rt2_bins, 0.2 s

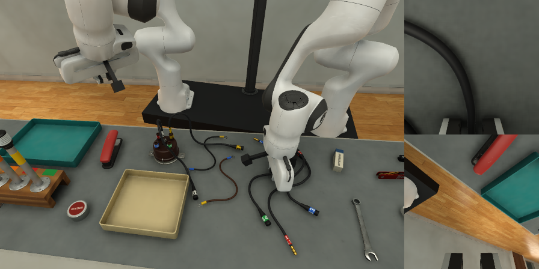R 476 -360 1121, -25 -34 -91, 81 -59 0, 15. L 456 154 834, 0 0 -100, -95 -30 0, 18. Camera 972 89 1440, -70 -23 -67, -28 96 -3

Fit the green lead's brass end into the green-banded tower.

0 128 128 128 128 128 128 206 128 128 128 128 128 128 254
